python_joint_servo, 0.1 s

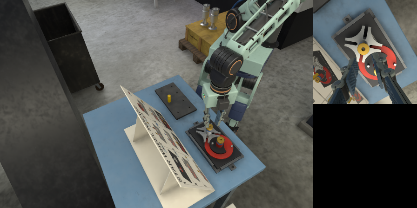R joints -57 42 -61 103 42 61 116, 499 114 1018, 0 1 -100, -70 71 0, 30. Torso joints 412. Base. Camera 961 246 1655, -49 -43 -76, -59 80 -7
arm.servo_j([-1.003, 0.729, -1.069, 1.798, 0.735, 1.071, 2.020])
arm.gripper.move(0.030)
torso.move(0.412)
base.move(0.000, 0.000, 0.000)

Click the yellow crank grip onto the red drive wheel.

arm.servo_j([-0.931, 0.634, -1.043, 1.884, 0.655, 1.013, 1.717])
